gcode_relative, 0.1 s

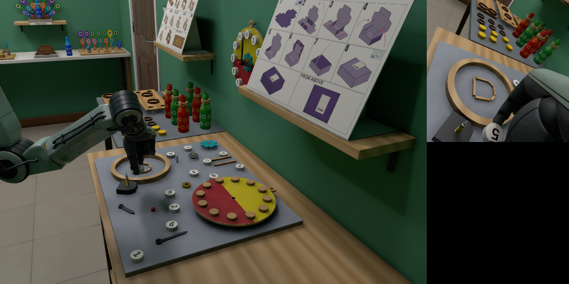R 376 -278 108, 0 1 -100, 90 44 1, 14, tips 20 33 148, 20 78 150, 9 54 76, -13 51 68. Base. Camera -303 -932 610, 79 45 -42, 51 -86 2

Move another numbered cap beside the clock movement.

G91 G1 X-6.3 Y-10.7 Z-12.9 A0.0 B-0.1 C0.6 S0.0
